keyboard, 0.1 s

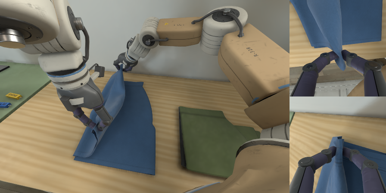R -133 335 578, -49 70 51, 86 48 17, 3, tips 0 -8 146, 0 11 146. L -130 274 177, -1 100 0, 97 1 -25, 0, tips 0 12 145, 0 -4 146. Base. Head -31 43. Camera 1245, 0 69 73, 100 0 0

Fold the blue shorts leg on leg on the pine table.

R> a7 x3 L> x1 B -4 -4 -0.2
